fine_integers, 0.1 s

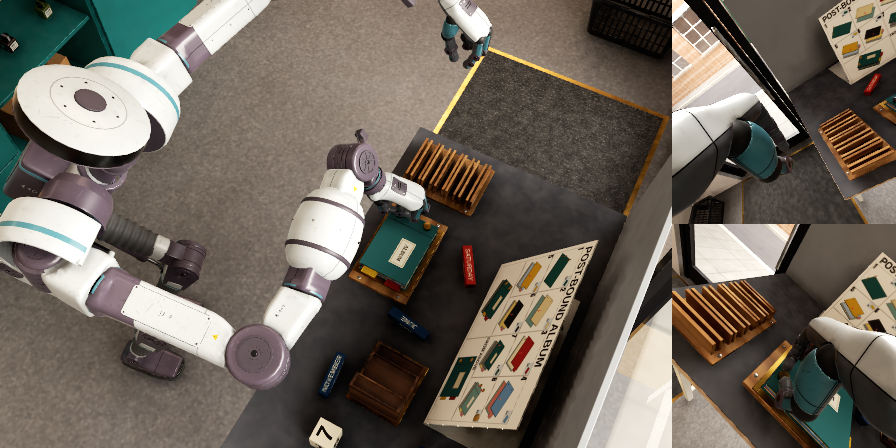R 760 158 911, -1 1 -100, 100 4 -1, 3, tips 23 40 134, 27 72 135, 9 55 82. L 819 476 1123, -1 -1 -100, -97 26 0, 2, tips 21 -41 153, 24 -74 155, 9 -54 92. Base. Camera 845 -683 2372, -14 47 -87, 97 25 -1
75994,15817,91070,-21585,-22563,-2,294,2292,4043,13354,2684,7232,13547,892,5522,8229,81947,47564,112335,19092,-24813,41,238,2132,-4129,15277,2381,-7428,15522,896,-5386,9239,0,0,0

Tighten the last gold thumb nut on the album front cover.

75619,15922,91069,-26203,-17354,155,0,2592,4943,12954,2795,6429,13156,892,5522,7929,81940,47612,112335,19091,-24812,60,245,2178,-4056,15329,2384,-7422,15522,897,-5387,9252,-4,5,4
